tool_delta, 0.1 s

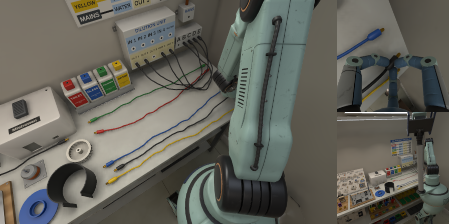R 330 644 519, 48 79 39, 85 -31 -43, 13, tips 0 -17 132, 11 6 131, -12 8 133. Base. Head -32 58. Camera 695, 0 85 53, 100 0 0

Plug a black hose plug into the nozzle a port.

R501500499500500500487t500506496i501501501m505492494 B500500500
